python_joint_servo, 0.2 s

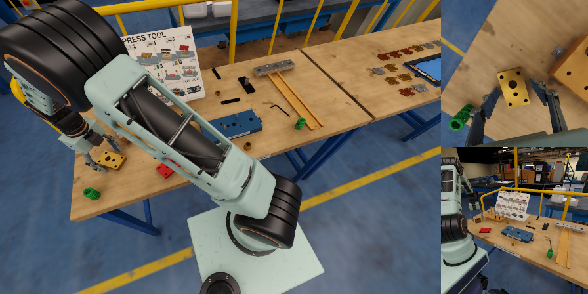R joints -47 46 -3 85 3 49 -10, 438 400 24, 1 0 -100, 79 -61 0, 84. Torso joints 383. Base. Camera -15 111 625, 50 -18 -85, -34 -94 0
arm.servo_j([-0.817, 0.795, -0.060, 1.485, 0.052, 0.853, -0.172])
arm.gripper.move(0.084)
torso.move(0.383)
base.move(0.000, 0.000, 0.000)

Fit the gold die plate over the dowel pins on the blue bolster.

arm.gripper.move(0.049)
